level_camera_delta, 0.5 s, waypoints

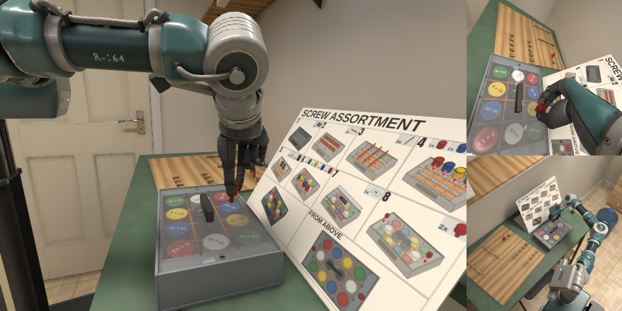R 3 148 374, -2 100 -1, 19 1 98, 12, tips 16 32 124, 24 60 125, 6 60 126, -10 42 56, -22 42 51. Base. Camera 1162, 1 25 97, 100 -3 0

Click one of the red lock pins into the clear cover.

R487519405500500500488t501510497i499496499m500495498r500501499l501500500 B500500500
